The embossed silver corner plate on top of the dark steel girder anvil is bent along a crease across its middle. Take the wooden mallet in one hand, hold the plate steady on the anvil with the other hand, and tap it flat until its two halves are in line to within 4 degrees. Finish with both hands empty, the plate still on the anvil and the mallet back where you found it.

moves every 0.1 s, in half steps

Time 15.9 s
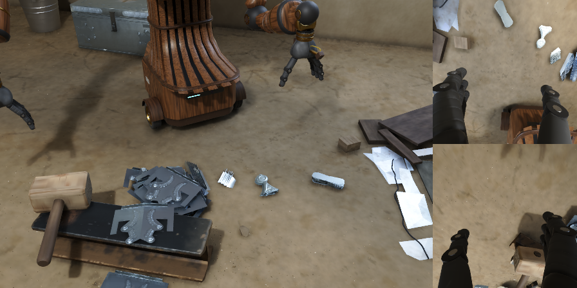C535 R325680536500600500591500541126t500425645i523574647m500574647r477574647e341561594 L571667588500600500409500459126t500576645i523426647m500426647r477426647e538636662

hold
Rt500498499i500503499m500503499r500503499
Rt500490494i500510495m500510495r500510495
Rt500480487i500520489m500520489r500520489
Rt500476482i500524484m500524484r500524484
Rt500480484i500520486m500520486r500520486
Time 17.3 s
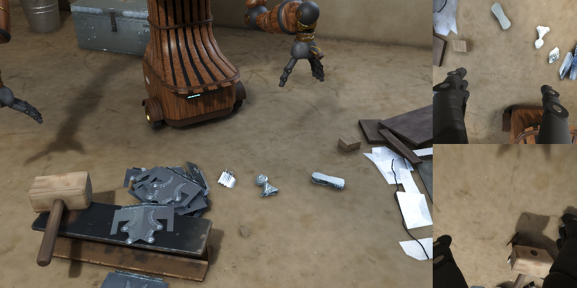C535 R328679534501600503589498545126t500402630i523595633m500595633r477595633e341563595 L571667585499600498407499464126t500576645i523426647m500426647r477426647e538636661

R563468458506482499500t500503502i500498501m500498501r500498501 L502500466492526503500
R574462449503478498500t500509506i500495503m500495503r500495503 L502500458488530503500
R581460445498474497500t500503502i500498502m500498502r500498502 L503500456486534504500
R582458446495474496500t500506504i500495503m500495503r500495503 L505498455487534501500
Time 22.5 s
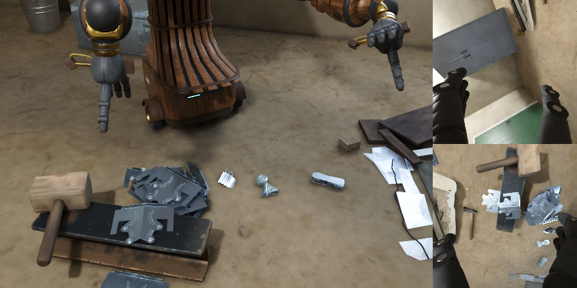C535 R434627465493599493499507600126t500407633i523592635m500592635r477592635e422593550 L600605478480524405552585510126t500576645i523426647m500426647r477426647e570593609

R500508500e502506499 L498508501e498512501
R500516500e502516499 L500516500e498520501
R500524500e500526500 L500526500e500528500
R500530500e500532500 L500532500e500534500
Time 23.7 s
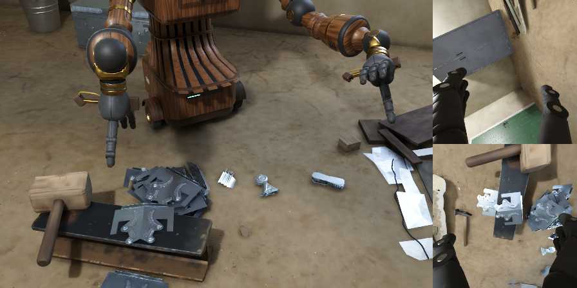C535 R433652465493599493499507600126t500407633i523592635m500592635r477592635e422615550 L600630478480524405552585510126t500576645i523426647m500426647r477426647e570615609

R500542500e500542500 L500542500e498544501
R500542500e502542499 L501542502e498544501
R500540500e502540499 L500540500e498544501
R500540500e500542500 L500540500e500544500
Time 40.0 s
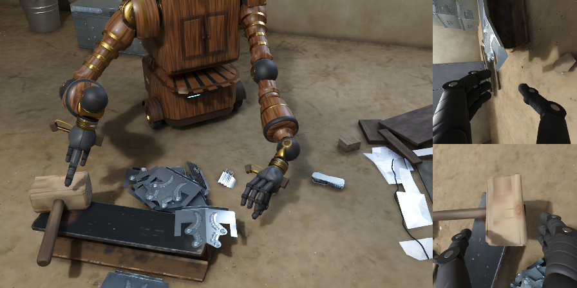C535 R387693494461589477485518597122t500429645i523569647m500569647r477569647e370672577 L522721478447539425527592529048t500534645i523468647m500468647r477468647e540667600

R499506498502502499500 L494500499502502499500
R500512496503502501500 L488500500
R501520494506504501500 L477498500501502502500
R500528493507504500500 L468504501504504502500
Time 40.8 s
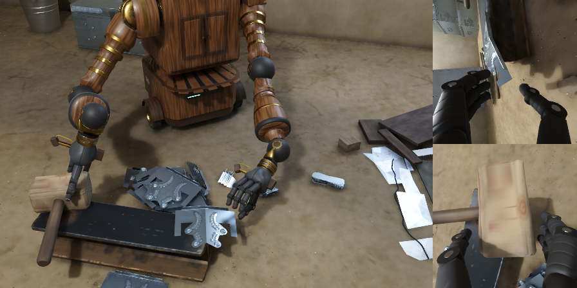C535 R386704492460590485490512599122t500429645i523569647m500569647r477569647e377677576 L510722478442541429527591531051t500535645i523466647m500466647r477466647e537663598

R493520497 L475496502e490498499
R494516499 L482496502e489512505
R494512499 L488498503500502500500e492508503
R496506498 L493496500500502500500e497500499
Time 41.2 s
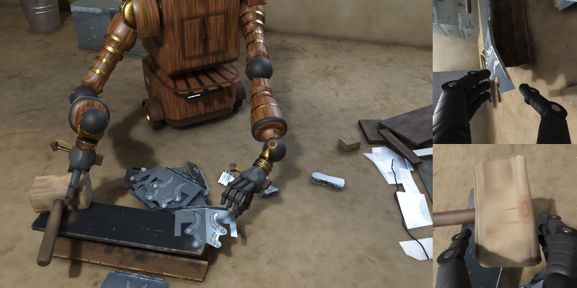C535 R385707491459590485490512599122t500429645i523569647m500569647r477569647e378678577 L507721479441541430527591531051t500535645i523466647m500466647r477466647e535663598

L496498500e499500498
R500500500
hold
hold
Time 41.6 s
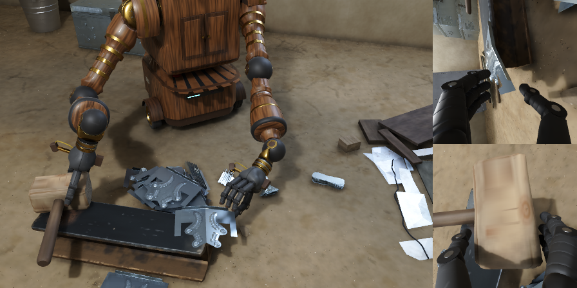C535 R385708491459590485490512599122t500429645i523569647m500569647r477569647e378678577 L506721479441541431527591531051t500535645i523466647m500466647r477466647e535663598

Rt500505500i500497500m500496500r500496500 L500500500498498504500
Ri500496500m500495500 L497500499494496506500
R500498500t500505500i500496500m500495500r500496500 L496502500493496507500
Ri500496500m500495500r500496500 L496502500488494507500
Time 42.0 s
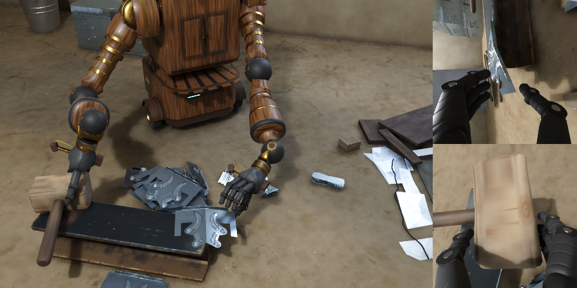C535 R385708491459590485490512599112t500434645i523565647m500564647r477564647e378678577 L506721478441535427522594527051t500535645i523466647m500466647r477466647e535665598

Rt500502500i500496500m500495500r500496500 L497502499490494506500
Rt500502500m500495500r500496500 L497502499493496507500
Rt500503500i500496500m500495500r500496500
Ri500496500m500495500r500496500
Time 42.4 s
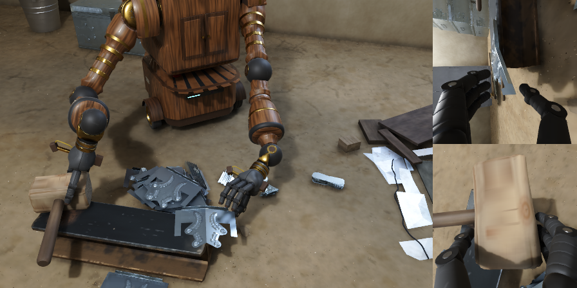C535 R385708491459590485490512599104t500437646i523560647m500558647r477561647e378678577 L505721478442529424518596523051t500535645i523466647m500466647r477466647e535665598

R500500500t500503500m500495500r500501500 L500500500
Rt500503500i500496500m500501500 L501500502
Rt500504499i500496499m500501500
hold
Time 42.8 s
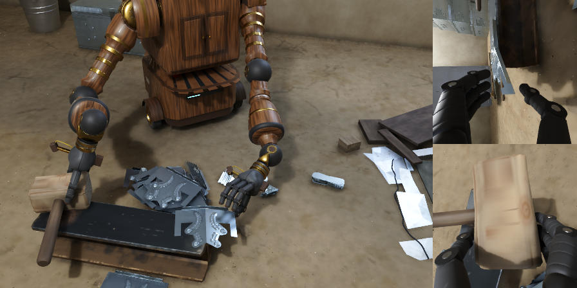C535 R385708491459590485490512599100t500441645i523557646m500559646r477562647e378678577 L505721478442530424518596523051t500535645i523466647m500466647r477466647e534666599

R500498500t500503499i500501500
Rt500503500
Rt500503500
hold
Rt500502500
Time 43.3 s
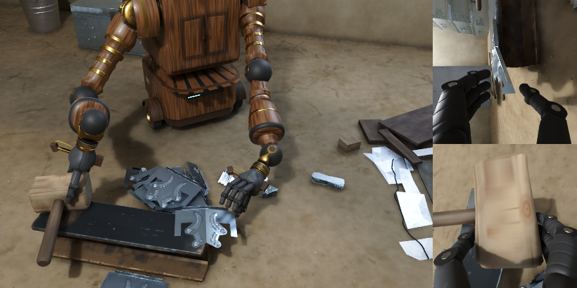C535 R385708491459590485490512599098t500444645i523558647m500559646r477562647e378678577 L505721478442530424518596523051t500535645i523466647m500466647r477466647e534666599

Rt500502500 L498498501
R500500500t500500501i500499500m500498500r500499500 L500498500t500498500i500503500m500503500r500503500
Rt500514501i500491501m500491501r500492501 L500500500t500495500i500505500m500505500r500505500
Rt500528499i500484501m500484501r500484502 L502500499
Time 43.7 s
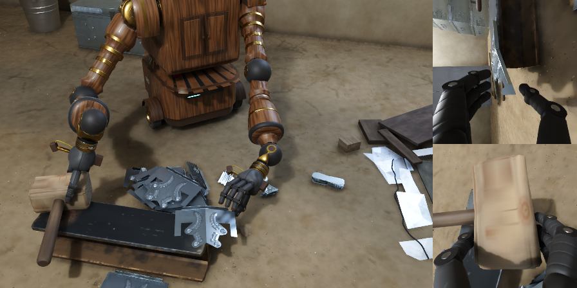C535 R385708491459590485490512599096t500444645i523557647m500558646r477561647e378678577 L505721478442529424518596523048t500534645i523468647m500468647r477468647e534666599

Rt500535497i500481501m500480501r500481502 Lt500495500i500505500m500505500r500505500
Rm500480501 L502498499t500495500i500505500m500505500r500505500
Rt500533496i500482500m500478500r500481501 Lt500495500i500505500m500505500r500505500
Rr500480501 Lt500495500i500505500m500505500r500505500
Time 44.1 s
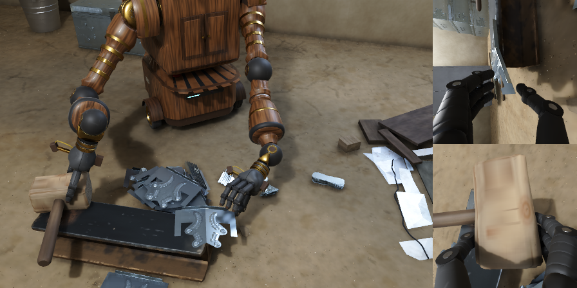C535 R385707491459590485490511599092t500448645i523555647m500557646r477560647e378678576 L505721478442529424518596523037t500529645i523474647m500474647r477474647e535665598

Lt500495500i500505500m500505500r500505500e496510505
Lt500495500i500505500m500505500r500505500
Lt500495500i500505500m500505500r500505500
Lt500495500i500505500m500505500r500505500
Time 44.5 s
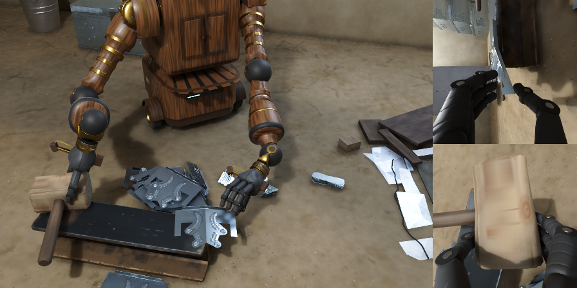C535 R385707491459590486490511599092t500448645i523555647m500557646r477560647e378678576 L505721478442530424518596523026t500523645i523479647m500479647r477479647e534666599

Lt500495500i500505500m500505500r500505500
Lt500495500i500505500m500505500r500505500
Lt500495500i500505500m500505500r500505500
Lt500495500i500505500m500505500r500505500
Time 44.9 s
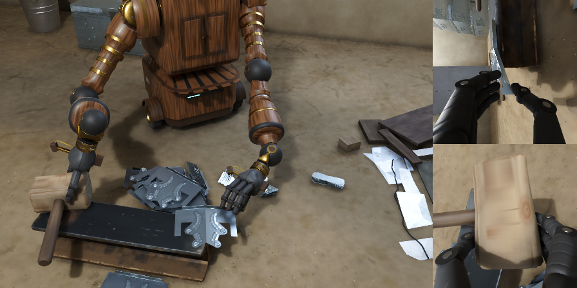C535 R385708491459590486490511599092t500448645i523555647m500557646r477560647e378678576 L505721478442530424518596523016t500518645i523485647m500485647r477485647e534666599

Lt500498500i500505500m500505500r500505500
Lt500501500i500502500m500505500r500505500
Li500500499m500505500r500505500
Lm500505500r500505500
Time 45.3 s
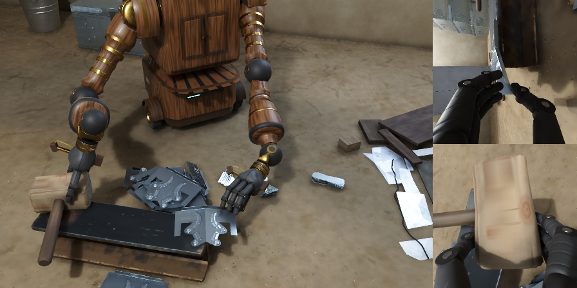C535 R385708491459590486490511599092t500448645i523555647m500557646r477560647e378678576 L505721478442529424518596523010t500518645i523487647m500490647r477490647e534666599

Lm500505500r500505500
Lt500489496i500506498m500504498r500504498
Lt500478490i500512496m500509495r500509495
Lt500469483i500518493m500513492r500513492
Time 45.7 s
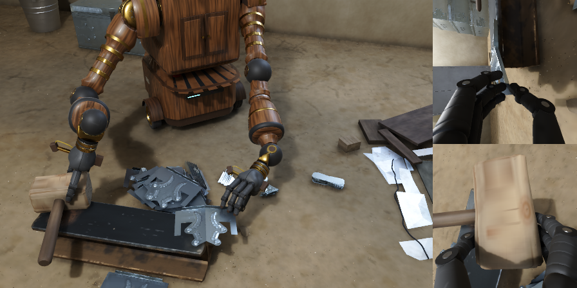C535 R385707491459590485490511599092t500448645i523555647m500557646r477560647e378678577 L505721478442529424518596523001t500514644i523487646m500495646r477496645e534666599

Li500518493m500513493
Lt500474485i500520491m500514492
Li500521491m500514493r500509496
hold
hold
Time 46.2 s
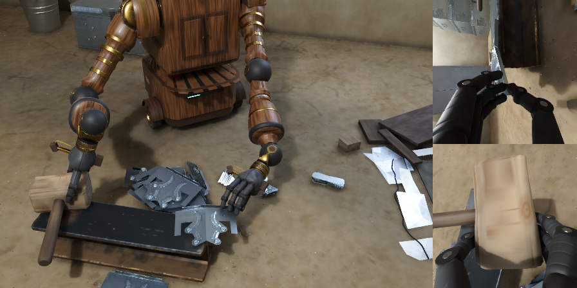C535 R385708491459590485490511599092t500448645i523555647m500557646r477560647e378678577 L505721478442529424517596523000t500512643i523487646m500495645r477498644e534666599

R498496501500500496500
R497492499499500491500 L498500501
R494484499499500484500 L497498502501502497500
R494474499501500476500 L495498503499504498500
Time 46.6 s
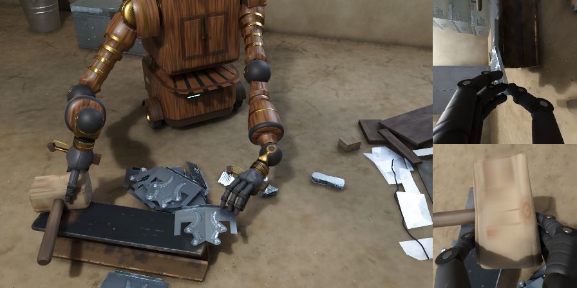C535 R384707491465593486490511599092t500448645i523555647m500557646r477560647e375675576 L505721478442529424517596524000t500512643i523487646m500495645r477498644e534668600

R492466498503500470500 L495498503499506498500
R492464498502500466500 L495496503
R490460499503502463500 L495496503501504497500
R490460499504502462500 L493498504501504497500
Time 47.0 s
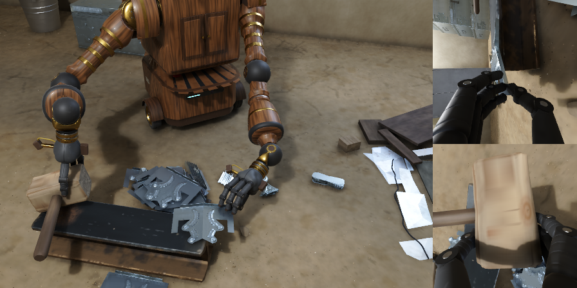C535 R383701491488599489494510599092t500448645i523555647m500557646r477559647e363663577 L504721479439529426518596523000t500512643i523488646m500495645r477498644e534667600

R489464497504502462500 L496496500499504498500
R489470497502502461500 L497500502
R487472499502504461500
R487472499503506463500
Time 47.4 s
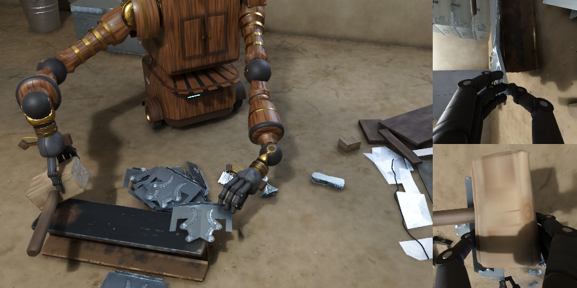C535 R381695491515598492499509600092t500448645i523555647m500557646r477559647e354650579 L503720480438529427518596522000t500512643i523488646m500496645r477498644e534666599

R493472497500506467500
R503468493501506471500
R521462492501506476500 L500500500
R539456487500504481500
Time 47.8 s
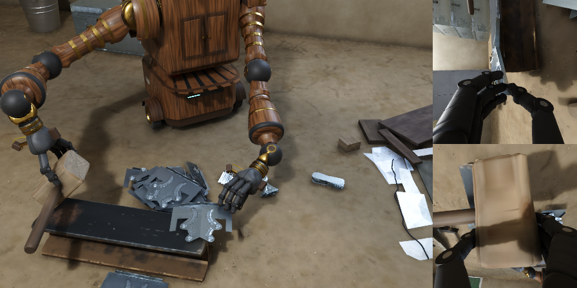C535 R383689490536593492506506600092t500448645i523555647m500557646r477559647e352646579 L503721480438529427518596522000t500512643i523488646m500496645r477498644e534666599

R559452482497502488500 Lt500475486i500521490
R579454479497500492500
R589460477499500494500
R593464475499500491500
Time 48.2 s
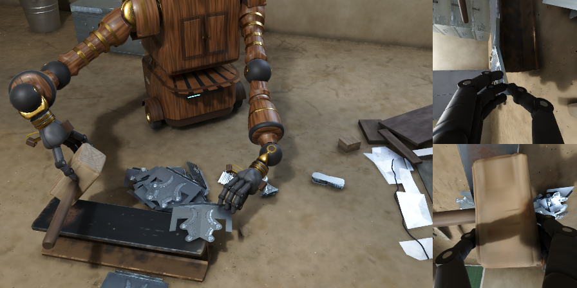C535 R399681486544590492507505600092t500448645i523555647m500557647r477559647e362653572 L503721480438529427518596522000t500512643i523488646m500496645r477498644e534666599

R593466475499500491500
R593466475497500492500
R595466474497500492500
R596466476499500491500
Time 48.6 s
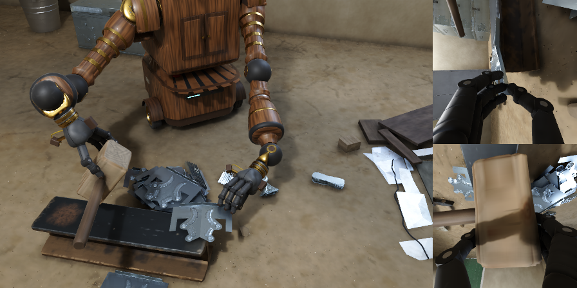C535 R420675480550586492508505600092t500448645i523555647m500557646r477559647e378661561 L503721480438529427518596522000t500512643i523488646m500496645r477498644e534666599

R594466477499500491500
R593466475497500492500
R593466475497500492500
R593464475498500489500
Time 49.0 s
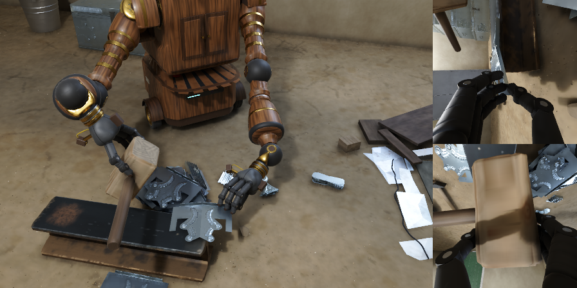C535 R441670474555583493508504600091t500448645i523555647m500557646r477559647e396662553 L503721480438529427518596522000t500512643i523488646m500496645r477498644e534666599

R593464475498500489500
R594466477497500492500
R594466477497502492500
R591466476497502492500
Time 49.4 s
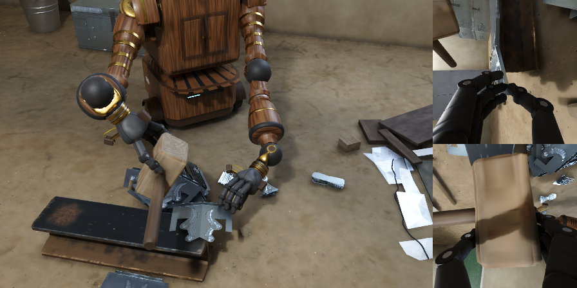C535 R462664469561579493508503600091t500448645i523555647m500557646r477559647e413659547 L503721480438529427518596522000t500512643i523488646m500496645r477498644e534666599

R583468478497500492500
R572470483497500492500
R553476486499500494500 Lt500476487i500522489
R534482490498500497500
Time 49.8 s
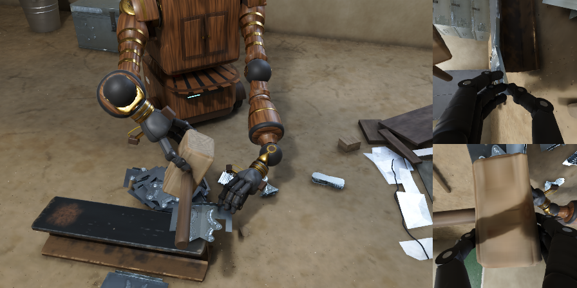C535 R478659465565576493508502600091t500448645i523555647m500557646r477559647e425654544 L503721480438529427518596522000t500512643i523488646m500496645r477498644e534666599

R516488495
R504490500
hold
R498492501
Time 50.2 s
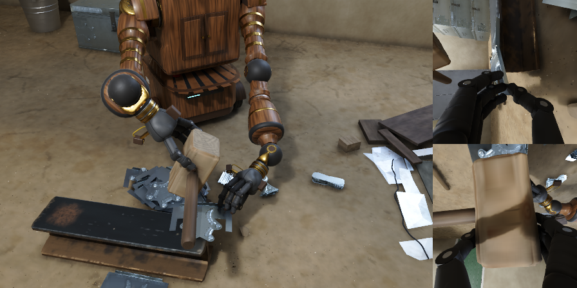C535 R480658464566575492509503600091t500448645i523555647m500557646r477559647e427653544 L503721480438529427518596522000t500513643i523489646m500496645r477498644e534666599

R500494500
R518506496500504493500
R541528491500506486500
R516610495501506487500
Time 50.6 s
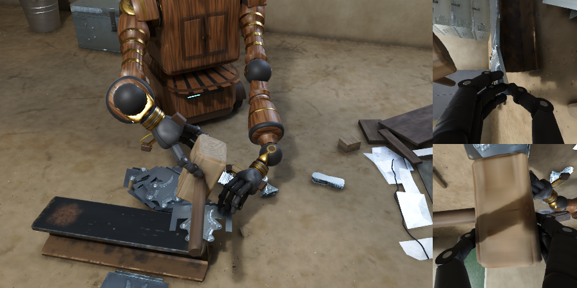C535 R486664463570571491511501599091t500448645i523555647m500557646r477559647e428655545 L503721480438529427518596522000t500513643i523489646m500496645r477498644e534666599

R466694502
R460638504499502498500
R503466501
R528374496
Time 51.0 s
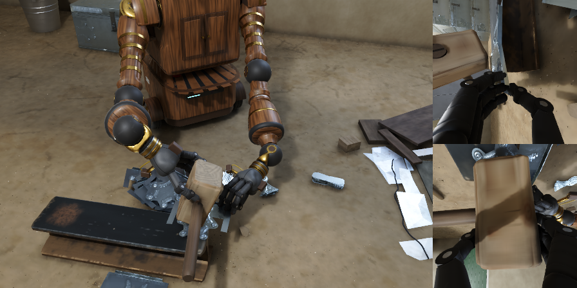C535 R483679463571569490513501599091t500448645i523555647m500556646r477558647e424665550 L503721480438529427518596522000t500513644i523493644m500496644r477499644e534666599

R528370496i500481501r500483501 Li500515492m500512494
R498490501
R464642506
R461646506
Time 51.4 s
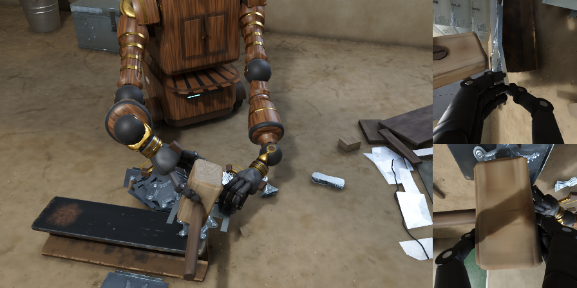C535 R480689463571570491513500599091t500448645i523555647m500556646r477558647e424665550 L503721480438529427519596523000t500513644i523494644m500497644r477500643e534666599

R501478502
R533348496t500533496m500480501 Lt500475486m500511495r500507497
R536314494
R522366498 Li500514493
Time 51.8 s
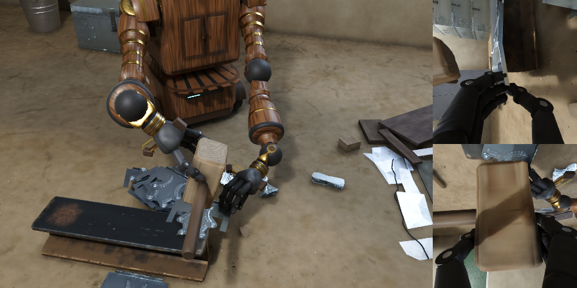C535 R486661462571570490513501599091t500448645i523555647m500556647r477557647e428657546 L503721480438529427518596522000t500513644i523494644m500497644r477499644e534666599

R510436501 Lr500507496
R500484500
hold
hold
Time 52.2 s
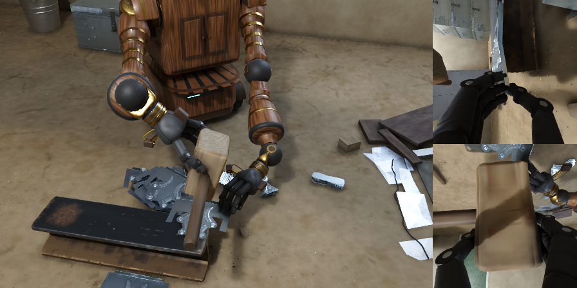C535 R487658462571570491513501599091t500448645i523555647m500556647r477557647e429653544 L503721480438529427518596522000t500513644i523494644m500497644r477499644e534666599

hold
hold
L499498498
R498482504498500501500 Le508470483
R493448511499506506500 L499494498e515454474
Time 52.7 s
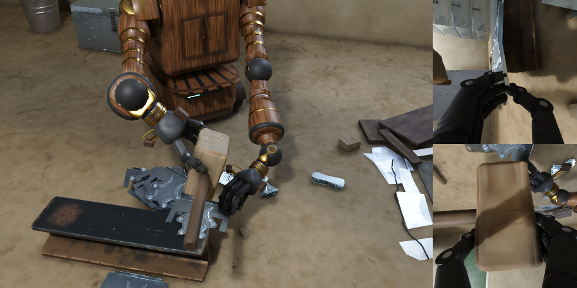C535 R487657463571570491513501599091t500448645i523555647m500556647r477557647e429653544 L503721480438529427518596522000t500513644i523494644m500497644r477499644e535663598

R487412520501512509500 L500492500e513452475
R484396524501514509500 L500492500e507468484
R485406521501514509500 L502494499e503486493
R491442513500508507500 L500496500i500513494r500508496e501496494
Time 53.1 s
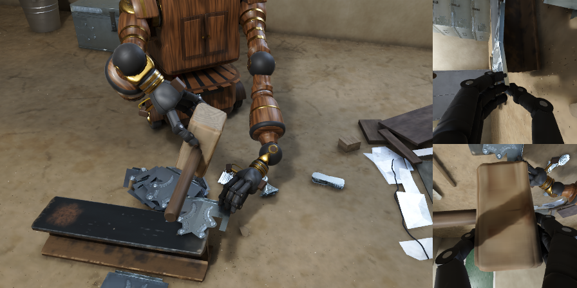C535 R484639467565575485523501597091t500448645i523555647m500556647r477557647e431647542 L503720479438529427518596522000t500513644i523494644m500497644r477499644e536657594

R497498507 Le502496496
R500596500
R496682498
R473742491
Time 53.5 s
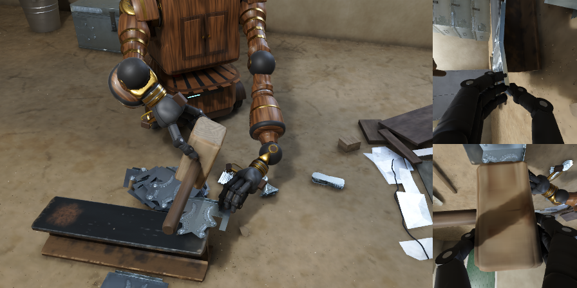C535 R484658467563576484523501597091t500448645i523555647m500556647r477557647e428659547 L503720479438529427519596522000t500513644i523494644m500497644r477499644e537656594

R449756487
R468614494
R517400508
R538290512 L501492497499502498500t500473484i500510496r500508496
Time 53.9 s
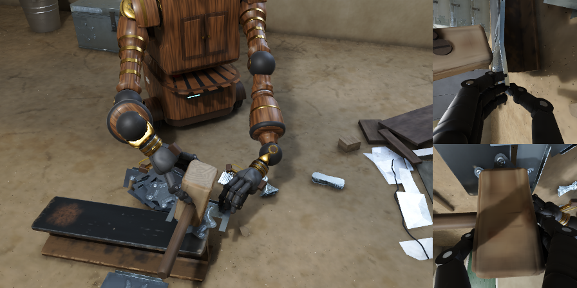C535 R480681466564576485523500597090t500448645i523555647m500556647r477556647e423669552 L503720479438529427518596522000t500513644i523495644m500497644r477499644e537656594

R527280509 L500496500
R512322504
R504352502
R498466501
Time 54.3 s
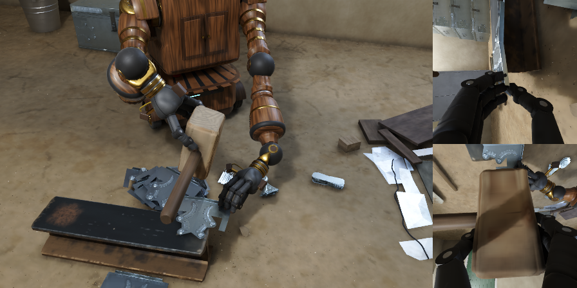C535 R484642467563576484523501597090t500448645i523555647m500556647r477556647e430649543 L503720479438529427519596522000t500512644i523494644m500497644r477499644e536658595

R498610501
R484724493 Li500511494m500512494r500509495
R458758486
R455692488
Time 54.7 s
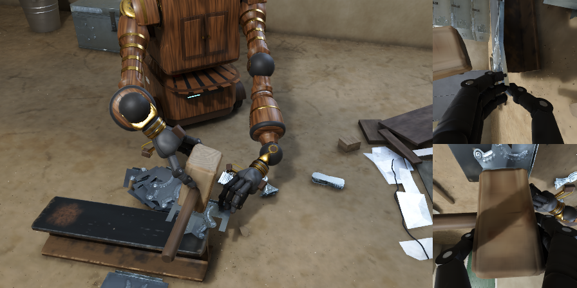C535 R480682466563576485523500597090t500448645i523555647m500556647r477556647e423669552 L503720479438529427519596522000t500512644i523494644m500497644r477499644e536658595

R493510500
R525350510
R535286511
R524286508
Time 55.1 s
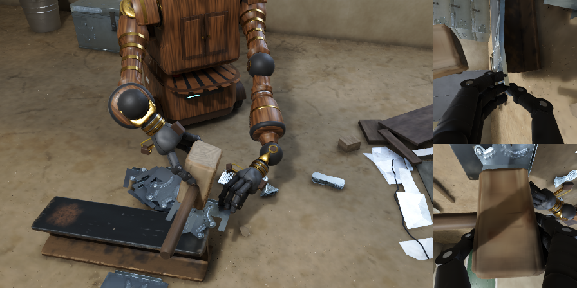C535 R482666467563576484523501597090t500448645i523555647m500556647r477556647e426663549 L503720479438529428519596522000t500512644i523494644m500497644r477499643e536658595

R512312504
R504356502
R498424501
R498474501
